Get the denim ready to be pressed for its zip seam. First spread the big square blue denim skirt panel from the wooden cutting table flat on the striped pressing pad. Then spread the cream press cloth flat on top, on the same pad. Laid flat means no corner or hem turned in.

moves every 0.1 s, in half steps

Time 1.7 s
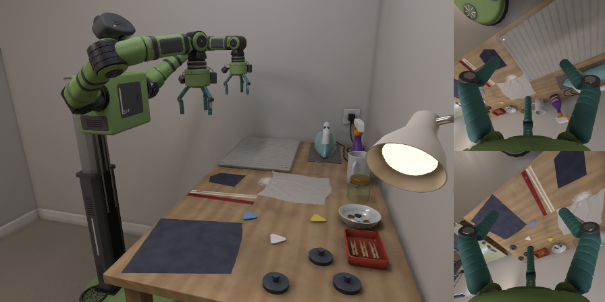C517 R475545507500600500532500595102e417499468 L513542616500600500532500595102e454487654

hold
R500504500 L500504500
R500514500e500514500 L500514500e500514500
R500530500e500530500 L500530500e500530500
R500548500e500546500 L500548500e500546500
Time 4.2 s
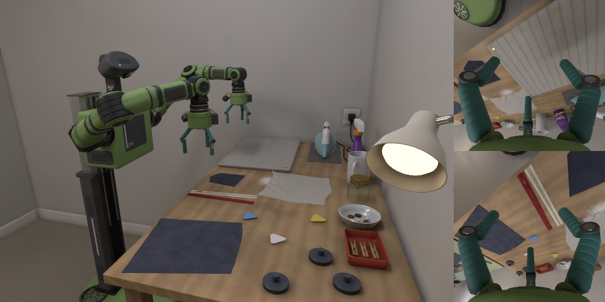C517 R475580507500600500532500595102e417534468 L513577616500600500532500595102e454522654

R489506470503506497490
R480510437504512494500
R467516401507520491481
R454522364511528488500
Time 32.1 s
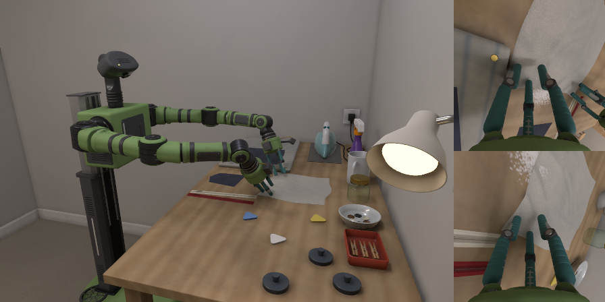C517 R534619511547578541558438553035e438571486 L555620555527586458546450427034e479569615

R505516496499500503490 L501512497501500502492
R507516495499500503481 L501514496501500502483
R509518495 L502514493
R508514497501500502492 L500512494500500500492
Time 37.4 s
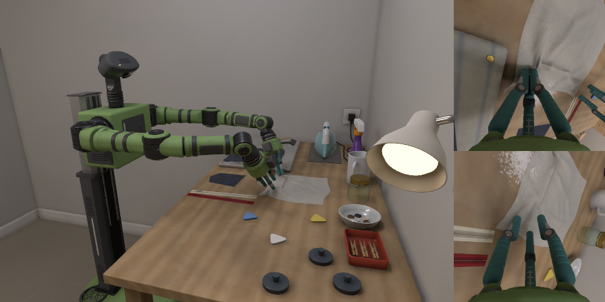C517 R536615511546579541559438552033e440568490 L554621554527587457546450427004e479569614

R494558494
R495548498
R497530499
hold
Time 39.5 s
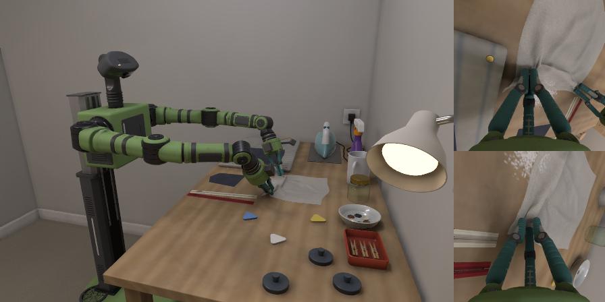C517 R536621510547578541559438551012e440572490 L555621554527586457546450427004e479569613

R508520497
R506518498
R504518499498500501492
hold
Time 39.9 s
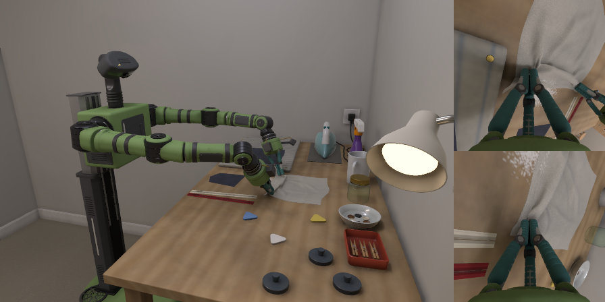C517 R537621509547578541559438552004e441572493 L554621554527586457546450427004e479569613

R503518497
hold
hold
hold
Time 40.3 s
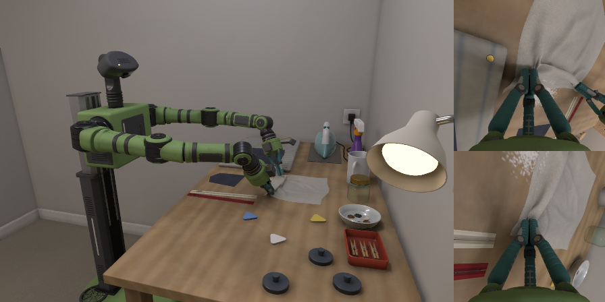C517 R537621509547578541559438552004e441572493 L554620554527586457546450427004e479569613

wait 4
L506506498
hold
hold
hold
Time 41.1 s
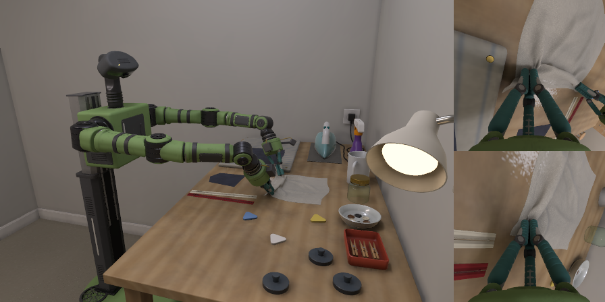C517 R537621509547578541559438552003e441572493 L555621554527586457546450427004e479570612

hold
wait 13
R502504499 L504490499
R502486499500500500500 L504474501500498500500
R503450503499500498500 L505440502499498498500
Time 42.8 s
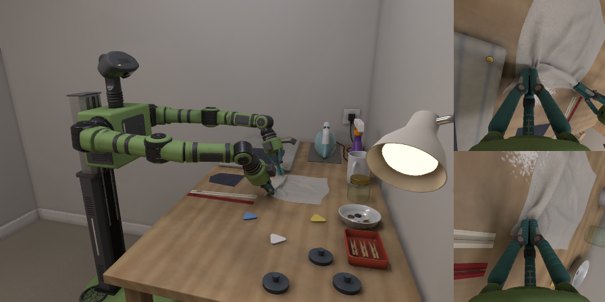C517 R537621509547578540559438552004e441572493 L555619554527586458546450427004e479569613

R502410506500502494500 L503408508499496496500
R501366510500502489500 L501374510498496494500
R500344513502502487500 L498354513498494494500e496424518
R501334515503500484500 L502342516497492492500
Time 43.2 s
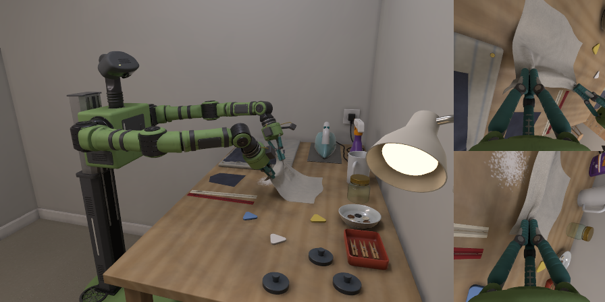C517 R538602511552576540556435551004e439565487 L555601556530585457546448429004e479561616

R506330517502500482500 L505338520497492492500
R509328525502502476500 L507334527496490489500
R512328540502504470500e484424491 L510332541495486485500
R517344571496506465500e486426503 L517346571491482480500
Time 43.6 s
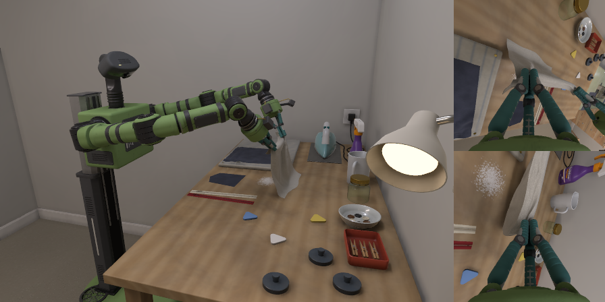C517 R539576515561568540548428550004e437553485 L557576560538582458547443432004e477549618

R526368603489506464500 L523368606488478479500
R534414643480508467500 L532414646486478477500e481480626
R542456672473510471500 L538456673483478476500e476504648
R545488688472512474500 L542490691483478476500
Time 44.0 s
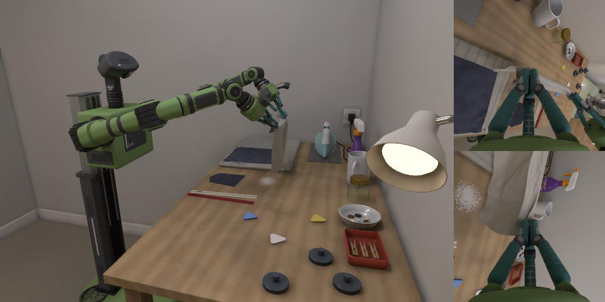C517 R544563535573561531539426555004e437544492 L561562580552574457547433442004e475544633

R547502691475510473500 L543506693484480478500
R550508682491506467500 L546512683487484481500
R551512669507500459500 L549512669490488484500
R553514649522494454500 L554512651495490487500
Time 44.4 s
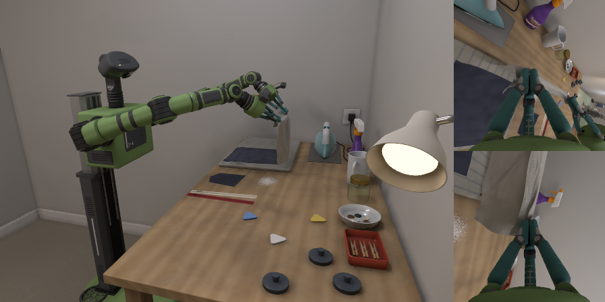C517 R551564562583550525528424558004e442543514 L568564608562565457544425451004e470550651

R552516628532488453500 L553514632498494488500
R542514602532488459500 L545514603499496492500
R530512572527490467500 L532510573500496494500
R517506543518494479500 L519506542
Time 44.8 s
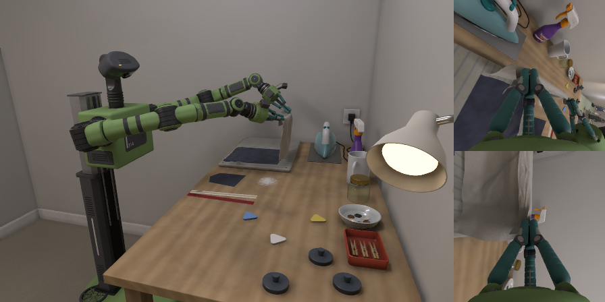C517 R557566577589529535510413548004e444552525 L574565623566562458542423453004e471552652

hold
hold
L501500502
hold
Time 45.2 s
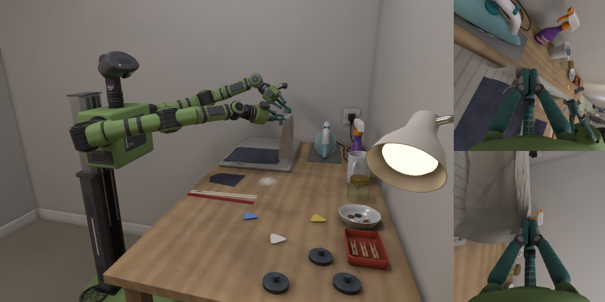C517 R558566579590523538505410544004e444555527 L576566625567562458542423453004e471552651

hold
hold
hold
L498498501
